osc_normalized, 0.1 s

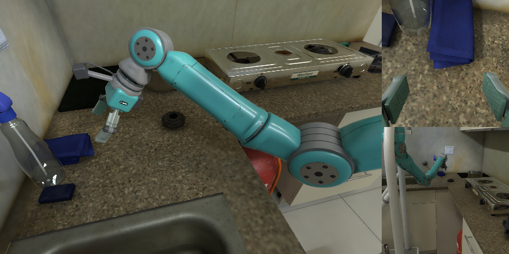R 714 711 949, 2 66 -75, 98 13 14, 86. Camera 288 578 1265, 74 -17 -64, -24 -97 -1

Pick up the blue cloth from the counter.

[0.023, 0.120, 0.003, 0.012, 0.073, -0.035, -0.79]
